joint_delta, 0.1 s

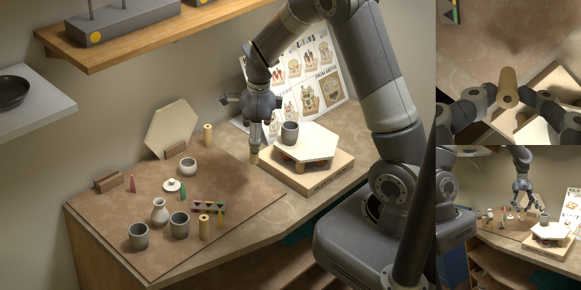R joints -6 25 -16 115 -2 47 20, 538 -68 169, 1 0 -100, 66 -75 0, 20, tips 0 -24 175, 30 97 175, 0 20 177, -30 107 171. Torso joints 857. Base. Camera -350 921 1163, 58 -55 -60, -69 -73 1

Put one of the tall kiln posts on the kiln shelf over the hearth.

R497452475498461563507485t500510497i500498501m500485494r500500500 B500500500
